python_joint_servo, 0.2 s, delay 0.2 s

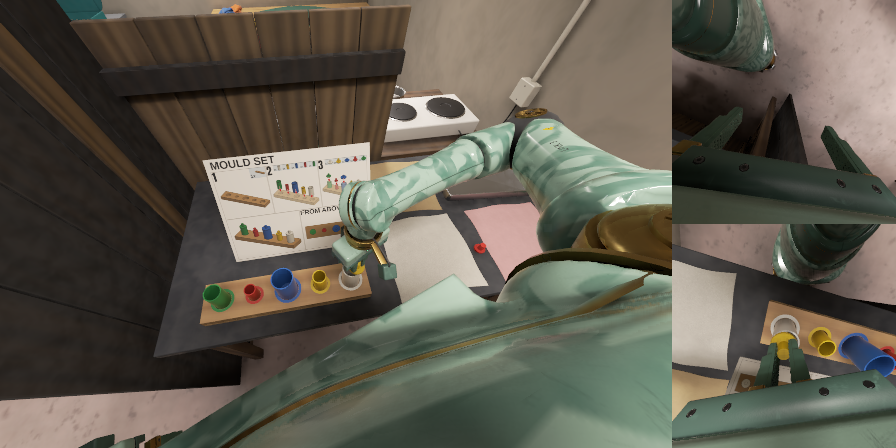R joints 74 51 -98 137 95 -100 109, 288 -179 147, 0 1 -100, -19 98 1, 14. L joints -31 6 19 141 145 136 121, 171 327 65, 0 0 -100, 1 100 0, 110. Torso joints 381. Base. Head -28 55. Camera 115 -34 626, 50 -26 -82, -46 -89 0
right.servo_j([1.298, 0.884, -1.708, 2.392, 1.652, -1.749, 1.901])
right.gripper.move(0.014)
left.servo_j([-0.546, 0.106, 0.330, 2.467, 2.537, 2.382, 2.113])
left.gripper.move(0.110)
torso.move(0.381)
base.move(0.000, 0.000, 0.000)
head.move(-0.483, 0.964)

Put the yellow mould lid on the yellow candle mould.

right.servo_j([1.335, 0.617, -1.702, 2.204, 1.714, -1.763, 2.120])
right.gripper.move(0.000)
left.servo_j([-0.546, 0.106, 0.331, 2.467, 2.538, 2.382, 2.112])
